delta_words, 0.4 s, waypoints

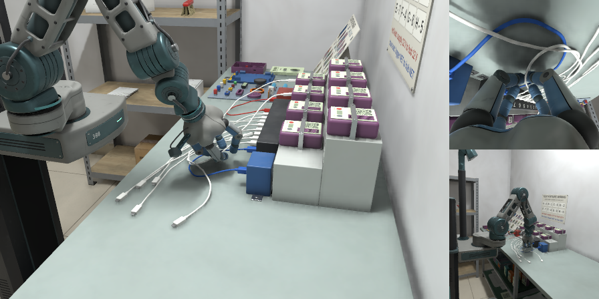R -9 441 899, 39 82 42, -12 -41 91, 16, tips 0 -8 157, 13 0 159, 0 27 158, -26 0 157. Base. Camera 1276, 0 44 90, 100 1 0

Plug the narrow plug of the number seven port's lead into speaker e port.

R right 1 up 17 away 6 tipaway 0 close 1t500500500i495500497m500500500r500500500
